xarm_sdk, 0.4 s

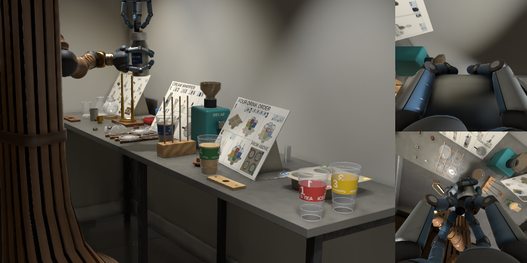R 538 63 577, 0 0 -100, -54 -84 0, 33, tips 0 -27 179, 26 0 179, 0 26 179, -26 0 179. L 570 0 421, 71 -71 2, 49 51 71, 39, tips 0 33 175, 25 2 173, -3 -26 173, -25 -2 172. Base. Camera -1282 -1994 604, 72 66 -19, 68 -74 1
right.set_servo_cartesian([537.9, 62.6, 577.0, -180.0, 0.2, -32.7])
right.set_gripper_position(144)
right.move_thumb(0.0, -26.6, 178.7)
right.move_index(26.2, -0.4, 179.3)
right.move_middle(0.0, 26.0, 179.0)
right.move_ring(-25.7, -0.3, 179.1)
left.set_servo_cartesian([570.3, 0.1, 421.2, 88.1, 45.0, 43.7])
left.set_gripper_position(171)
left.move_thumb(0.0, 32.5, 174.5)
left.move_index(25.1, 1.7, 172.9)
left.move_middle(-2.9, -26.4, 172.5)
left.move_ring(-25.4, -2.4, 172.3)
base.move(0.0, 0.0, 0.0)

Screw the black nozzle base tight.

right.set_servo_cartesian([538.0, 63.1, 576.6, -180.1, 0.0, -31.5])
right.set_gripper_position(29)
right.move_thumb(0.0, -17.6, 178.8)
right.move_index(16.1, -0.4, 178.5)
right.move_middle(0.0, 16.7, 178.6)
right.move_ring(-17.7, -0.3, 178.8)
left.set_servo_cartesian([570.3, 0.1, 422.0, 88.8, 45.0, 44.2])
left.set_gripper_position(106)
left.move_thumb(-1.0, 7.1, 160.9)
left.move_index(7.9, -15.6, 164.7)
left.move_middle(17.0, -8.0, 163.6)
left.move_ring(-10.0, 17.6, 164.9)
base.move(0.0, -0.1, 0.0)
